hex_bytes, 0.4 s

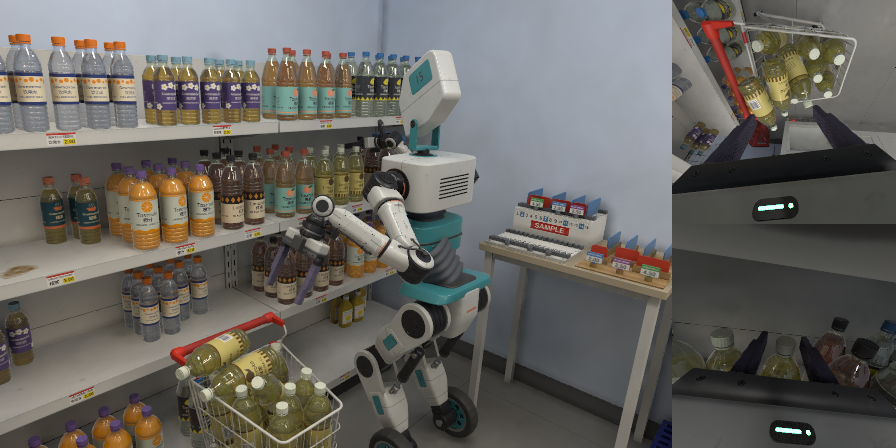R 88 287 2331, -67 21 71, 73 1 68, 60. L -128 557 1237, -40 90 -20, 75 19 -64, 106. Base. Camera 1423, 1 28 96, 100 -3 0

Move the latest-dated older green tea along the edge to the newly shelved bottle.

7488224798B58017CB7BA8008008008008008002CF800800800
